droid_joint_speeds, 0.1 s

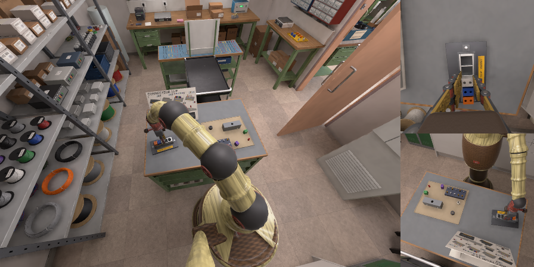R joints -30 49 26 64 0 41 113, 636 357 80, -1 0 -100, -99 -13 1, 29. Torso joints 411. Base. Camera 49 183 1027, 52 -12 -85, -22 -98 1

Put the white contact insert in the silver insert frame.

[0.00, 0.00, 0.00, 0.00, 0.00, 0.00, 0.00, 0.67, 0.000, 0.000, 0.000, 0.00]
